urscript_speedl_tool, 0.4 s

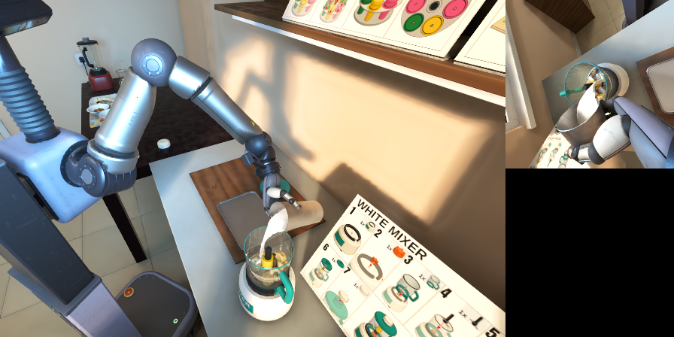R 86 454 388, 63 7 -77, -30 94 -15, 55, tips 12 6 104, 17 73 105, 3 74 105, -11 74 102. Base. Camera 726, 0 62 78, 100 1 0

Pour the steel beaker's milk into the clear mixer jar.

speedl(in_tool([0.015, -0.003, -0.002, 0.09, 0.00, 0.40]), a=5)
rq_move(128)
set_thumb([0.000, 0.000, 0.000])
set_index([0.000, 0.000, 0.000])
set_middle([0.000, 0.000, 0.000])
set_ring([0.000, 0.000, 0.000])
set_base([0.000, 0.000, 0.000])
